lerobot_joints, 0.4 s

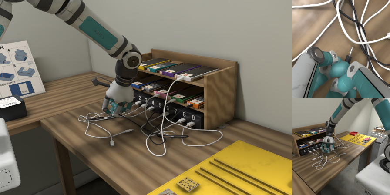R joints -6 27 106 24 59 -8, 528 141 33, -19 33 -92, 98 2 -19, 8, tips 0 -4 133, -21 7 90, 11 14 131, 15 2 115, 10 -8 116. Torso joints 549. Base. Camera 165 -793 459, 45 83 -34, 86 -50 -7
{"j1.pos": -6.2, "j2.pos": 26.6, "j3.pos": 106.1, "j4.pos": 24.4, "j5.pos": 58.9, "j6.pos": -8.1, "grip.pos": 5, "thumb_x.pos": 0.0, "thumb_y.pos": -4.3, "thumb_z.pos": 133.5, "index_x.pos": -21.0, "index_y.pos": 7.4, "index_z.pos": 90.4, "middle_x.pos": 10.6, "middle_y.pos": 13.8, "middle_z.pos": 131.3, "ring_x.pos": 14.6, "ring_y.pos": 2.0, "ring_z.pos": 114.7, "little_x.pos": 9.8, "little_y.pos": -8.0, "little_z.pos": 115.9, "t1.pos": 548.5, "forward.pos": 0.0, "left.pos": 0.0, "turn_left.pos": 0.0}

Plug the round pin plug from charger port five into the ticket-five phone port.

{"j1.pos": -6.0, "j2.pos": 23.2, "j3.pos": 109.2, "j4.pos": 27.1, "j5.pos": 60.6, "j6.pos": -9.8, "grip.pos": 0, "thumb_x.pos": 0.0, "thumb_y.pos": 2.6, "thumb_z.pos": 126.6, "index_x.pos": -19.9, "index_y.pos": 6.9, "index_z.pos": 93.5, "middle_x.pos": 6.9, "middle_y.pos": 10.0, "middle_z.pos": 128.5, "ring_x.pos": 13.6, "ring_y.pos": -4.1, "ring_z.pos": 109.8, "little_x.pos": 12.0, "little_y.pos": -3.5, "little_z.pos": 110.9, "t1.pos": 548.5, "forward.pos": -0.1, "left.pos": 0.1, "turn_left.pos": 0.0}
